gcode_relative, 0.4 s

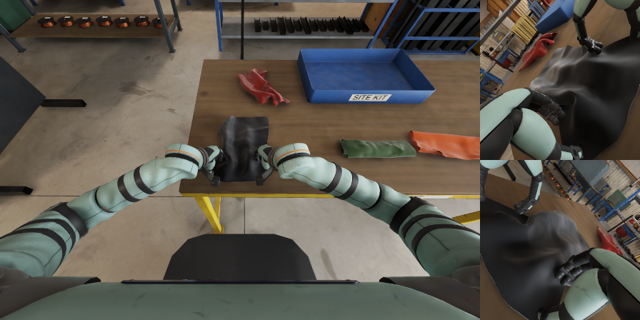R 398 -72 28, 1 3 -100, 95 32 2, 42, tips 13 12 104, 18 66 105, 4 66 105. L 397 82 27, 2 -2 -100, -94 35 -2, 42, tips 13 -12 104, 18 -66 105, 3 -67 105. Base. Head 0 55. Camera 98 0 556, 52 0 -86, 0 -100 0

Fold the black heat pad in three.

T1 G91 G1 X-0.8 Y0.3 Z-4.7 A-0.1 B0.0 C2.2 S42.4
T2 G91 G1 X-0.3 Y1.6 Z-5.6 A0.1 B0.3 C-3.4 S41.7
